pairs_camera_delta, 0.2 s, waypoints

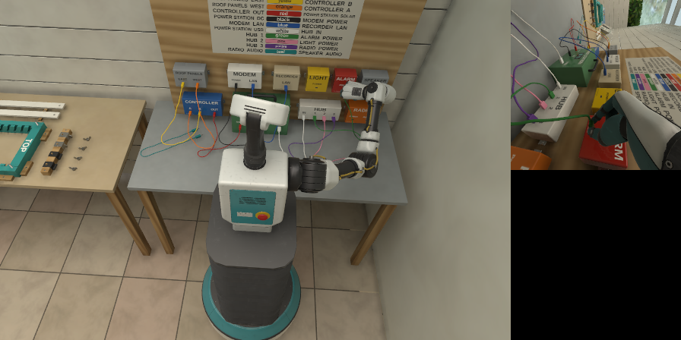R 413 -346 1601, -4 -19 98, -99 -13 -7, 1, tips 14 35 125, 16 58 127, 6 45 63, -10 43 57, -22 42 51. Base. Camera 2168, 1 -60 -80

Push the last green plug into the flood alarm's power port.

position x=+0 y=+0 z=-1 grip=-1 thumb thumb_x=+2 thumb_y=+13 thumb_z=-4 index index_x=+2 index_y=-13 index_z=-4 middle middle_x=+0 middle_y=+0 middle_z=+0 ring ring_x=+0 ring_y=+0 ring_z=+0 little little_x=+0 little_y=+0 little_z=+0 | base forward=+0 left=+0 turn_left=+0.0
